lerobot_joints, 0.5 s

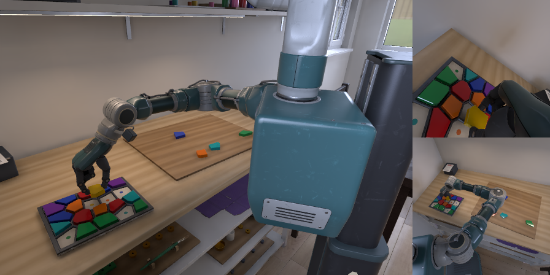R joints 76 44 -80 105 76 -56 8, 539 -28 57, -1 -1 -100, 59 80 -1, 19, tips 15 22 125, 15 66 126, 6 45 63, -10 43 55, -22 42 51. Torso joints 603. Base. Camera 87 480 503, 23 -88 -42, -96 -27 2
{"j1.pos": 76.0, "j2.pos": 43.7, "j3.pos": -80.3, "j4.pos": 105.0, "j5.pos": 75.6, "j6.pos": -56.5, "j7.pos": 8.1, "grip.pos": 20, "thumb_x.pos": 14.8, "thumb_y.pos": 21.7, "thumb_z.pos": 124.6, "index_x.pos": 14.7, "index_y.pos": 66.2, "index_z.pos": 125.8, "middle_x.pos": 6.4, "middle_y.pos": 45.4, "middle_z.pos": 62.7, "ring_x.pos": -10.0, "ring_y.pos": 43.3, "ring_z.pos": 55.5, "little_x.pos": -21.8, "little_y.pos": 41.5, "little_z.pos": 50.7, "t1.pos": 602.6, "forward.pos": 0.0, "left.pos": 0.0, "turn_left.pos": 0.0}

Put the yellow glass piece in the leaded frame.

{"j1.pos": 75.8, "j2.pos": 40.7, "j3.pos": -81.9, "j4.pos": 104.0, "j5.pos": 70.2, "j6.pos": -55.9, "j7.pos": 14.7, "grip.pos": 4, "thumb_x.pos": 15.9, "thumb_y.pos": 34.9, "thumb_z.pos": 122.1, "index_x.pos": 16.9, "index_y.pos": 54.6, "index_z.pos": 122.7, "middle_x.pos": 6.3, "middle_y.pos": 44.6, "middle_z.pos": 63.4, "ring_x.pos": -10.4, "ring_y.pos": 42.7, "ring_z.pos": 55.6, "little_x.pos": -21.4, "little_y.pos": 41.5, "little_z.pos": 50.7, "t1.pos": 601.5, "forward.pos": 0.0, "left.pos": 0.0, "turn_left.pos": 0.0}
